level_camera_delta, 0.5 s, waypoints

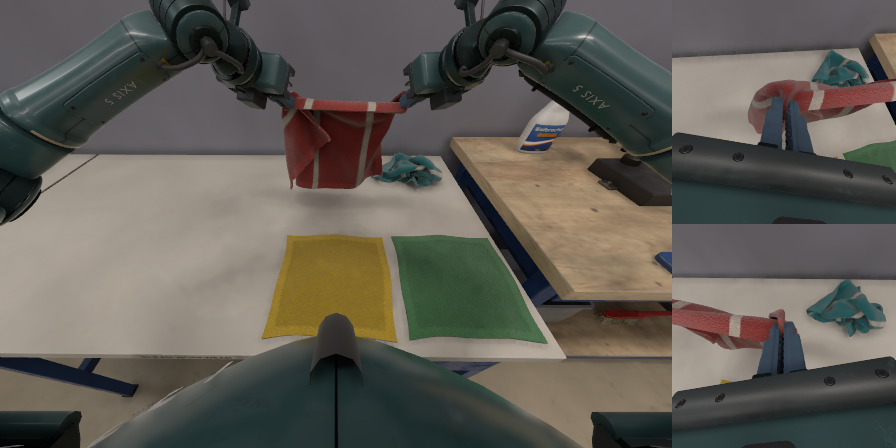R 143 147 484, -27 60 75, 95 2 32, 3. L -100 150 489, 29 62 73, 93 0 -37, 6. Base. Head 0 46. Camera 1287, 0 72 70, 100 0 0

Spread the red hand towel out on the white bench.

R496420482514495504497 L482418482516502494498 B499501500 E500500
